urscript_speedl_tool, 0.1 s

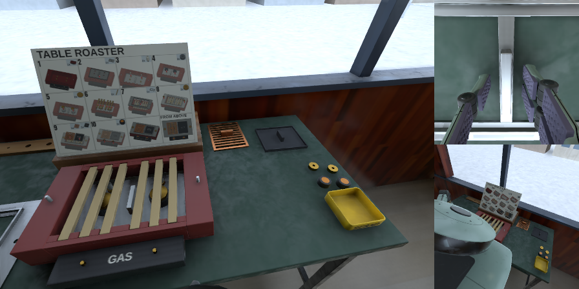R -651 449 167, 0 100 0, -99 0 -16, 40. Base. Camera 477, 0 65 76, 100 0 0

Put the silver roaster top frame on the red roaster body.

speedl(in_tool([0.000, 0.000, 0.000, 0.00, 0.00, 0.00]), a=5)
rq_move(169)
set_base([0.000, 0.000, 0.00])
